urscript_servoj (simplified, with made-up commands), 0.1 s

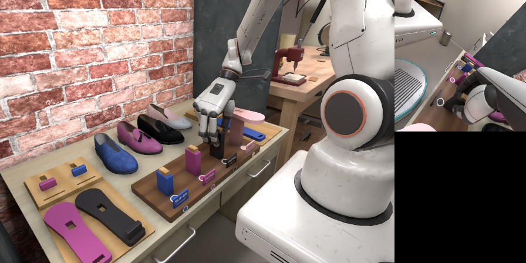R joints 28 22 120 15 73 -162, 440 -88 100, 1 -3 -100, -1 100 -3, 16, tips 22 46 176, 34 84 178, 9 84 177, -14 61 79, -31 60 72. Torso joints 508. Base. Camera 28 453 495, 60 -64 -48, -73 -68 0
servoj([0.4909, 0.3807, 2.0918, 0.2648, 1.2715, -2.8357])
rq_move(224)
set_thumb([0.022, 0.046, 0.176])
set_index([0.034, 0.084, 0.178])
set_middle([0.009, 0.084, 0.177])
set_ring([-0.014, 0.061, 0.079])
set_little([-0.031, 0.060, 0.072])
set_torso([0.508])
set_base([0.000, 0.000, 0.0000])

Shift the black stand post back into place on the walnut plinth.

servoj([0.4911, 0.3731, 2.0939, 0.2594, 1.2757, -2.8336])
rq_move(252)
set_thumb([0.024, 0.074, 0.167])
set_index([0.032, 0.072, 0.174])
set_middle([0.008, 0.070, 0.172])
set_ring([-0.015, 0.060, 0.079])
set_little([-0.030, 0.059, 0.072])
